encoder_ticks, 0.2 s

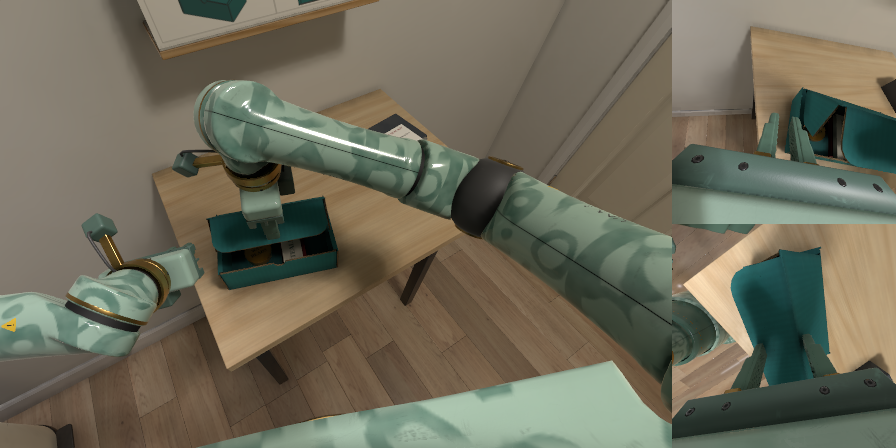R joints 64 3 -67 92 101 -136 33, 440 35 174, 14 1 -99, 99 4 14, 51. L joints 69 53 -105 134 31 -92 132, 426 190 131, 74 -4 -67, 5 -99 12, 16. Torso joints 391. Base. Head -10 55. Camera 118 -13 597, 56 -10 -82, -18 -98 0
2775,2081,1285,3090,3194,504,2424,51,2831,2650,856,3570,2406,1002,3554,16,391,0,0,2048,1929,2677

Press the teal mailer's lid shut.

2774,2081,1286,3090,3189,506,2422,50,2919,2691,850,3530,2528,1174,3418,16,391,0,0,2048,1928,2677
